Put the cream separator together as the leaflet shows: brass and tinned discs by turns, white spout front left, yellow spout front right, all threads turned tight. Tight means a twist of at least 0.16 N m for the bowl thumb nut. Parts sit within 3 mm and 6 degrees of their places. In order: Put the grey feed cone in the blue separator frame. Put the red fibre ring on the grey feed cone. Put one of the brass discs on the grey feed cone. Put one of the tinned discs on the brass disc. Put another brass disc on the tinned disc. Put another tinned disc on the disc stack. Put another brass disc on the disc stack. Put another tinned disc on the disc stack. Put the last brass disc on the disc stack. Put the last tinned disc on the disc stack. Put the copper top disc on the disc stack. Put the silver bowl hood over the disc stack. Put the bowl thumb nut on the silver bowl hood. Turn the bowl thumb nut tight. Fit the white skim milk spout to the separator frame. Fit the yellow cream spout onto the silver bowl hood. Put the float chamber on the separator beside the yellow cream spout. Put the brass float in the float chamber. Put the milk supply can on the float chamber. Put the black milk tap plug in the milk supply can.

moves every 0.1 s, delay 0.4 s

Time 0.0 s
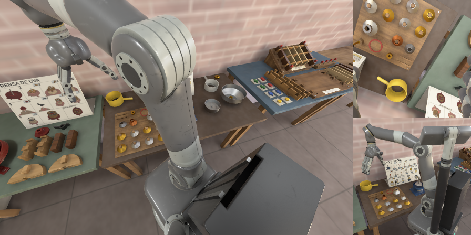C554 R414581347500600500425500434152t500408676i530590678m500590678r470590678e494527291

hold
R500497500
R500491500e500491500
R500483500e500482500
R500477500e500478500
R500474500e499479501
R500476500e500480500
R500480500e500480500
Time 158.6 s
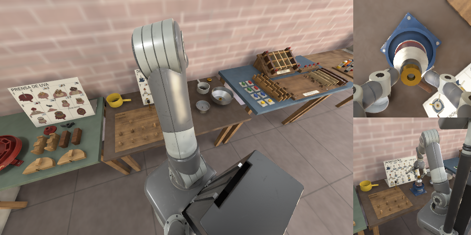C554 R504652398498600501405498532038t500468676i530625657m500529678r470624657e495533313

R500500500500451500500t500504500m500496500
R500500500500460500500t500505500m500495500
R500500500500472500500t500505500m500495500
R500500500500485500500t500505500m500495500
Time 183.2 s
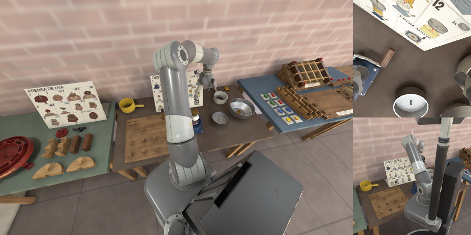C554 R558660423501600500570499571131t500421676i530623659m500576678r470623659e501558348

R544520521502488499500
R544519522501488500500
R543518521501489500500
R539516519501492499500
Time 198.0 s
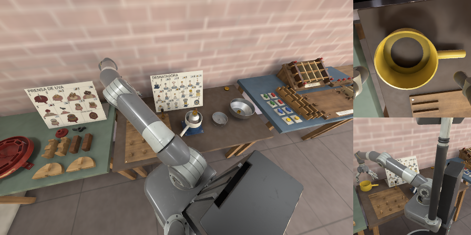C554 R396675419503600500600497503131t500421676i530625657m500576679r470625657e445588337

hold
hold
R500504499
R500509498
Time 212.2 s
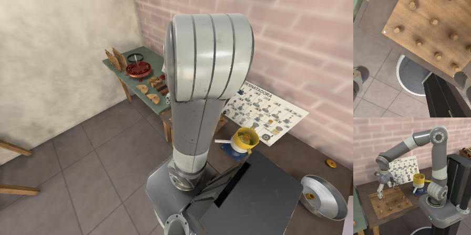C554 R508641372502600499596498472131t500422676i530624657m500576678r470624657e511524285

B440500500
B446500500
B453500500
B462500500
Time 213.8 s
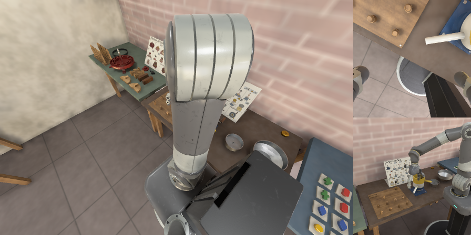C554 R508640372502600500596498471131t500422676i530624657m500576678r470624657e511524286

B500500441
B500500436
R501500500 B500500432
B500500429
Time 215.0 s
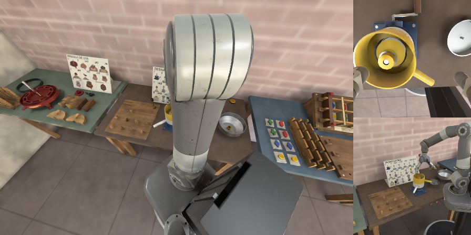C554 R508641372502600499596498471131t500422676i530624657m500576678r470624657e511524286

B500500418
B500500420
B500500422
B500500424
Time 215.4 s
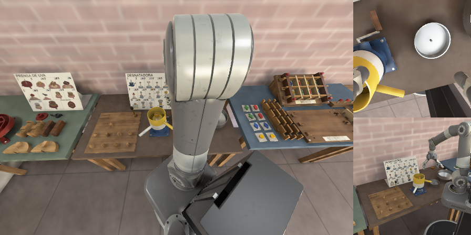C554 R508641372502600499596498471131t500422676i530624657m500576678r470624657e510524285

B500500427
B500500432
B500500436
B500500440
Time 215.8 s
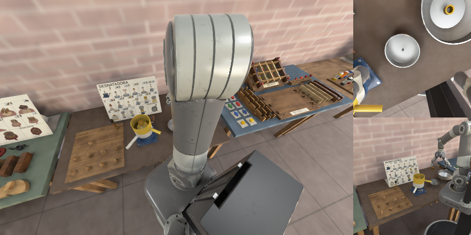C554 R508641372502600499596498471131t500422676i530624657m500576678r470624657e511524286

B500500445
B500500450
B500500456
B500500462
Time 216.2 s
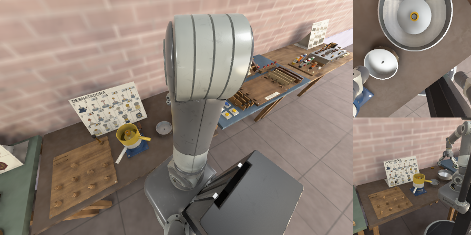C554 R508641372502600499596498471131t500422676i530624657m500576678r470624657e511524286

R499500500 B500500468
B500500474
B500500481
B500500488
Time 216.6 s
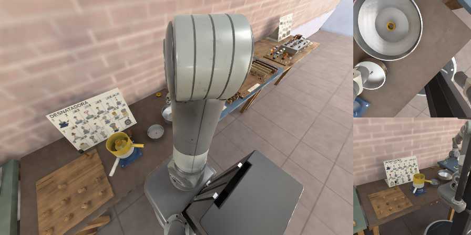C554 R508641372502600499596498471131t500422676i530624657m500576678r470624657e511524285

hold
R499500500
hold
hold
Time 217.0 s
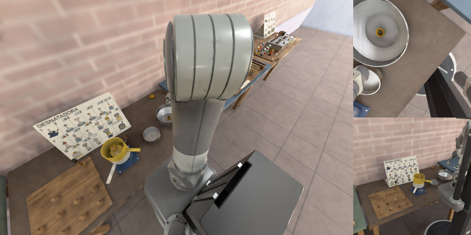C554 R508641372502600499596498471131t500422676i530624657m500576678r470624657e511524286

hold
R495500498500499500500
R489501495500497500500
R480503490500491500500
R472505487500484500500
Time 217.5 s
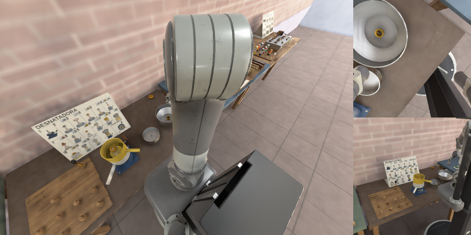C554 R508641372502600499596498471131t500422676i530624657m500576678r470624657e511524286

R469507486500476500500
R469510486500470500500
R470512486500468500500
R471513486500468501500
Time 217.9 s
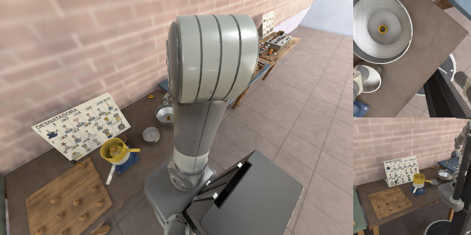C554 R501642369502600500598498481131t500422676i530624657m500576678r470624657e513524283

R472515487500467501500
R472517487499467500500
R472518488500468500500
R473520488500468501500
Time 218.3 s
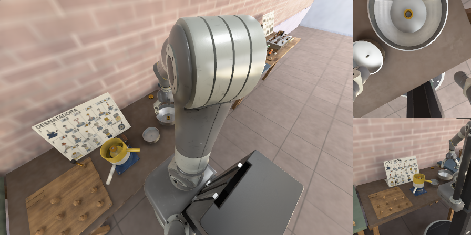C554 R488646363503600501597497526131t500422676i530624657m500576678r470624657e512524283

R476521488500468501500
R476522489500468501500
R477525489500467501500
R479526490500467501500
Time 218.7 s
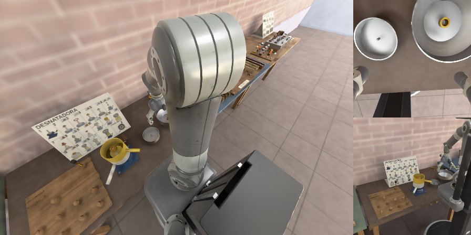C554 R475654357502600502571497570131t500422676i530624657m500576678r470624657e505524285

R481527491500468501500
R483529492500470500500
R486530494500474500500
R488529495500480501500
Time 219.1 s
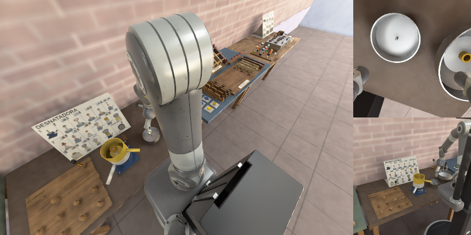C554 R465665352501600502528498596131t500422676i530624657m500576678r470624657e495526289

R492523496500489501500
R496515498
R499507500500500501500
hold
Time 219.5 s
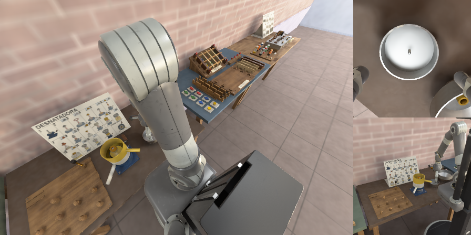C554 R458678349501600502484498599131t500422676i530624657m500576678r470624657e484530296

hold
hold
R500504500
R500509500
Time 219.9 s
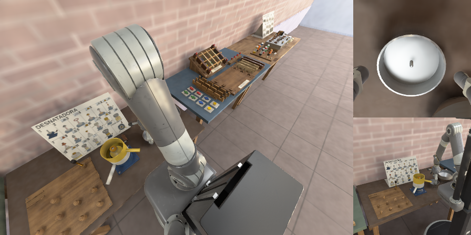C554 R456683348500600502478498597131t500422676i530624657m500576678r470624657e481532298

R500516501
R500520500e485509511
R500517500e488508509
R500511500e494505507
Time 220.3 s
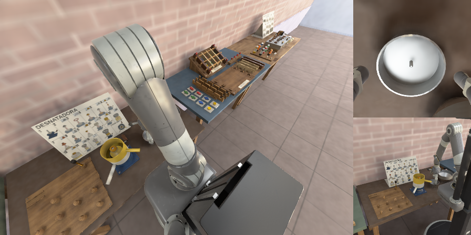C554 R456685348500600502478498598131t500422676i530624657m500576678r470624657e480533299

R501505500e498502504
Re500500501
hold
Rt500504500m500496500
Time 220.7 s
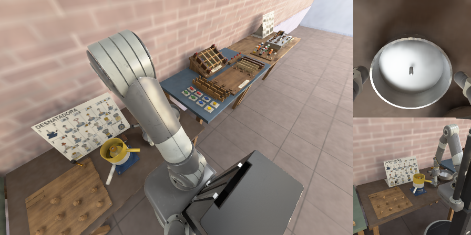C554 R456692348500600502478498598131t500422676i530624657m500576678r470624657e475536304

Rt500505500m500495500
Rm500495500
Rm500495500
Rt500502500m500495500
Rm500495500
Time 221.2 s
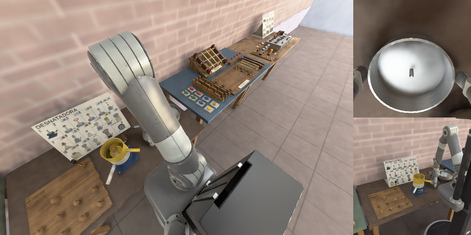C554 R456693348500600502478498598127t500423676i530624657m500574678r470624657e474536304

Rt500503499m500495500
Rt500503499m500494500
Rt500501499m500499500
Rt500504501i500498502m500491501r500498501
Rt500510502i500493506m500483501r500494505
Rt500515502m500475500r500493506
Ri500492506m500477500r500492506
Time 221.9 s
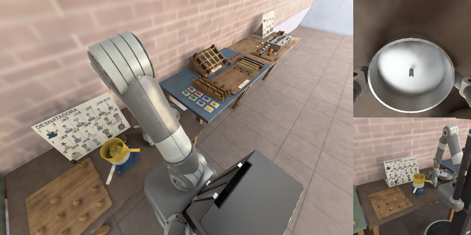C554 R456693348500600502478498598115t500428675i530624657m500567678r470624658e474536304

Rt500516501i500492506m500475500r500492506
Ri500492506r500492506
Ri500492505r500492505
Ri500492505r500492505
R500499500i500492505r500492505
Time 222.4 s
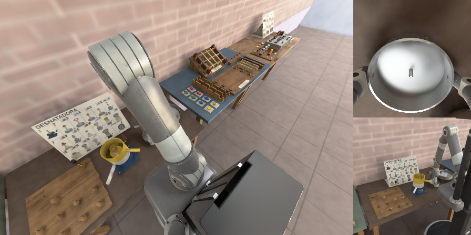C554 R456692348500600502478498598112t500429676i530615664m500565678r470615665e475536304

R499496500i500492505r500492505
R499491500i500492505r500492505
R500482500501499501500
R500474500500498501500
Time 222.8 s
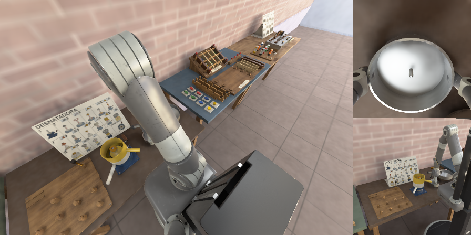C554 R456692348500600502478498598112t500430676i530606671m500565678r470606671e475536304

R498464498500494500500
R496456496500489499500
R493452493500485499500
R490451490500482500500
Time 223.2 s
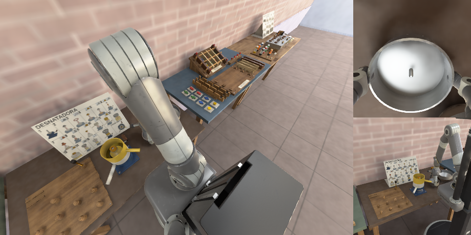C554 R456685348499600502476498597112t500430676i530599675m500565678r470598675e480532299

R486452487499481499500
R483454482499481499500
R478458478500481499500
R475462474500481499500
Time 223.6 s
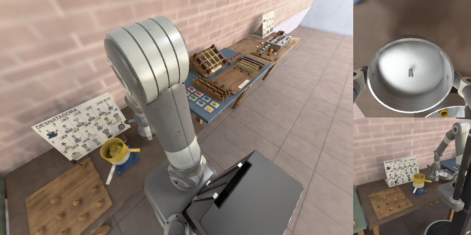C554 R453665345498600503456497590112t500429676i530598676m500565678r470598676e496526287

R471468470499481499500
R468474467499481500500
R465481465499481500500
R464488464499482500500
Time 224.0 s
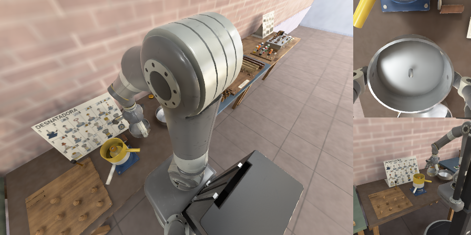C554 R444646336498600503432497573112t500429676i530598676m500565678r470598676e509524280

R465496465499483500500
R469501467499485500500
R475505473499491500500
R480507479500495500500
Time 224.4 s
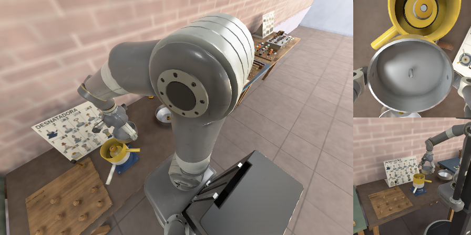C554 R429638320498600502414498551112t500429676i530598676m500565678r470598676e508524279

R487506486
R493504492
R497501497499500501500
hold
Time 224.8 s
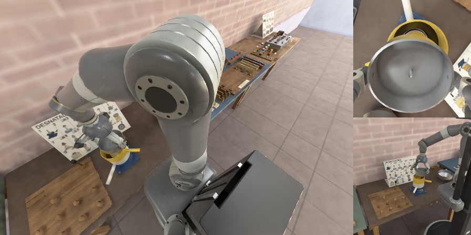C554 R418640308499600501407499537112t500429676i530598676m500565678r470598676e501524279

hold
hold
hold
hold
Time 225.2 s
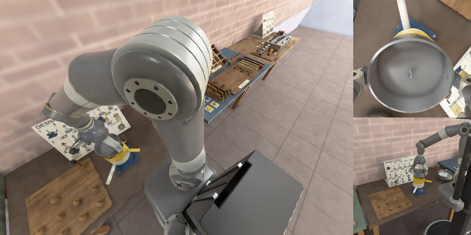C554 R416641306499600501407498536112t500429676i530598676m500565678r470598676e499525279

R500499501
R501499502
hold
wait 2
R499503500
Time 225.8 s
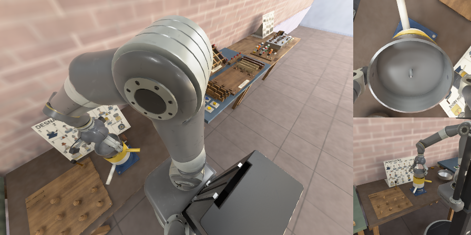C554 R416641306498600500407498536112t500429676i530598676m500565678r470598676e499525279

R498506501
R498508501
R499508501
R500507500500500501500
R500506500
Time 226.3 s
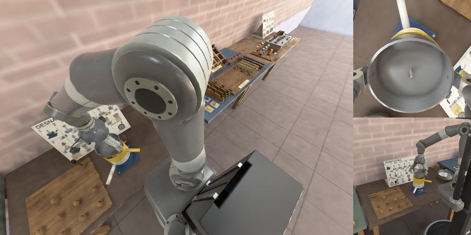C554 R415642307498600500407498536112t500429676i530598676m500565678r470598676e498525279

hold
hold
hold
R500500500t500512501m500482500
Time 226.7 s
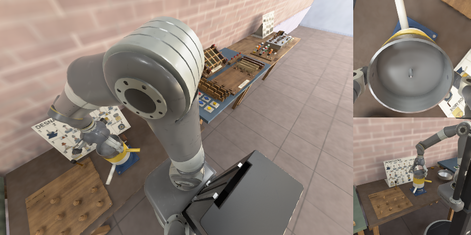C554 R415645307498600500407498536112t500429676i530598676m500565678r470598676e496525280

Rt500504501m500494501
Rt500499500m500501500
Rt500498500m500502500
Rt500497500m500503500
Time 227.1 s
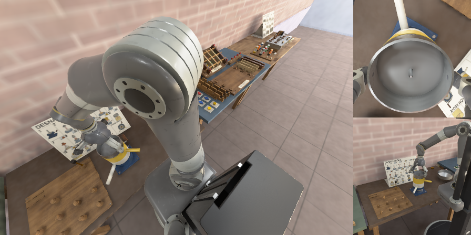C554 R415646307498600501407498536112t500429676i530598676m500565678r470598676e496525280

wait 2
Rt500498500i500511494m500506500r500511494
R500499500t500496500i500515491m500508500r500519488
R500494500t500498500i500514491r500519488
R500488501t500498500i500510493r500514489
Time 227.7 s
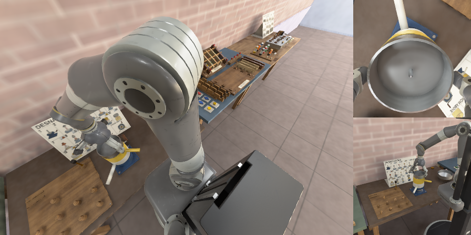C554 R415646307498600501407498536119t500425676i530598676m500568678r470598676e496525280

R502480506i500510492r500508493
R503475514i500511491r500505496
R505477528r500510492
R507484541t500504500i500506495m500497500r500508493
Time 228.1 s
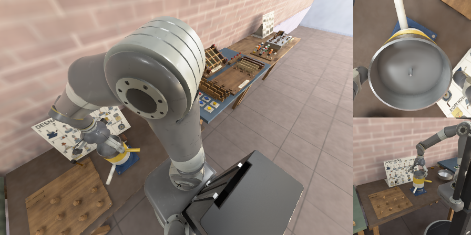C554 R415643307497600501407497536130t500422676i530613667m500575678r470617663e498525279

R508494549t500512500m500489500
R508501552m500489500
R509507553t500509500m500489500
R510510554501499500500t500506500m500489500
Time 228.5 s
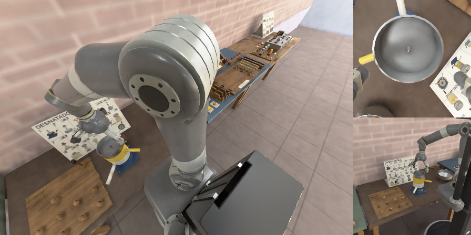C554 R417634319497600500407497536129t500422676i530624658m500575678r470623658e501525280

R509512553501497500500t500505500m500489500
R509514553501495500500t500506500m500489500e475508518
R509516553501491500500t500508500m500488500e475510520
R509517551501487501500t500509500m500488500e478511524
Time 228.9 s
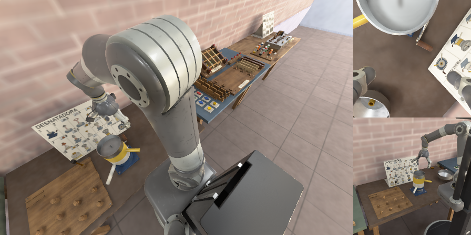C554 R421636342498600500407498536106t500433676i530625657m500562678r470624657e493526286

R510518551501486501500t500509500m500489500
R510518551501486501500t500509500m500495500
R509519551501486501500t500508500m500496500
R509520550501486501500t500510500
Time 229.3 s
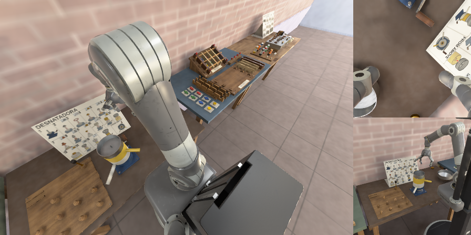C554 R425643365498600500403498522085t500440676i530625657m500548678r470625657e482531296

R508521550501486501500t500501499m500495499
R508522550501485501500t500509499i500497503m500483497r500496504
R509523549501485501500t500505500i500499500m500499500r500500499
R509523549501486501500m500504500r500501499
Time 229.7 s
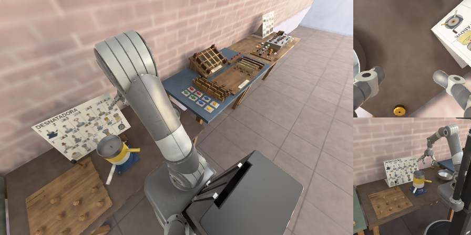C554 R429652388497600499400497500069t500449676i530625657m500542678r470625657e474539311

R508523549501486501500i500502498m500509501r500502498
R508524549501486501500t500501500
R508525548501486501500
R508526548501486501500
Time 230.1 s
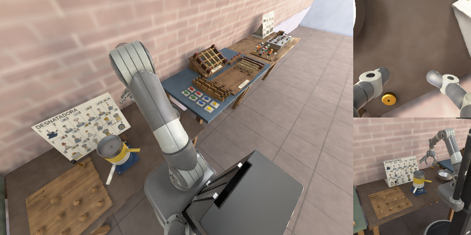C554 R433662410497600498403496478057t500456676i530623658m500536678r470623658e471551329

R507527547501486501500
R507527546501487501500
R506525541501491501500
R505523534501495501500
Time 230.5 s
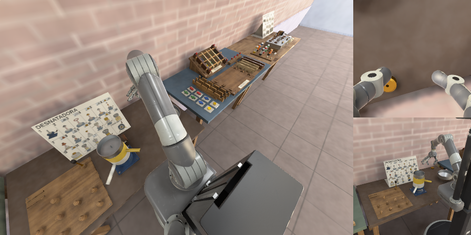C554 R437673432496600497410496457061t500456676i530625656m500541678r470625657e472569347

R502517523
R500511513501499500500
R499504506
hold
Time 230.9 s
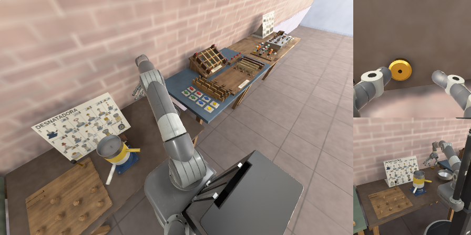C554 R440685450496600496417495444061t500456676i530625657m500541678r470625657e475594361

hold
hold
hold
R500503501
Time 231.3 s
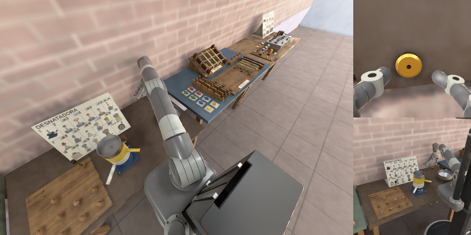C554 R440687453496600497418495443061t500456676i530625657m500541678r470625657e475602363

R500506502
R501510502
R500512502
R500515501
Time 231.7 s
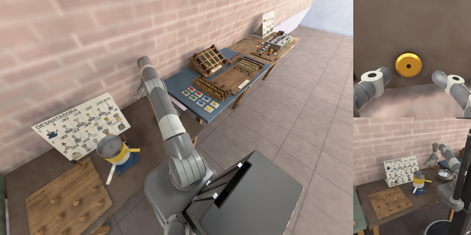C554 R440687453496600497418495443061t500456676i530625657m500541678r470625657e475603363

R500516500
R500512500
R500508500
hold
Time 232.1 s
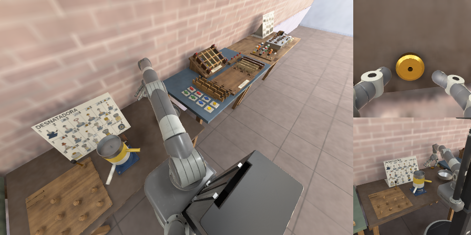C554 R440693454496600497418495444061t500456676i530625657m500541678r470625657e476607364

R500501500
hold
Rt500504500m500496500
Rt500505500
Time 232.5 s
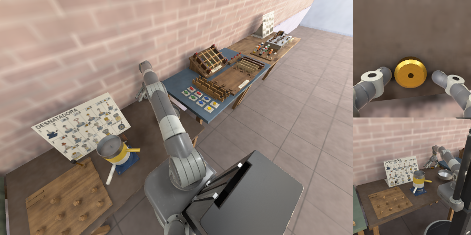C554 R440696454496600497418495444061t500457676i530625657m500541678r470625657e476609365

Rm500495500
Rt500505500m500496500
Rt500505500m500496500
Rt500505500m500496500
Rt500505500m500496500
Rt500505500m500496500
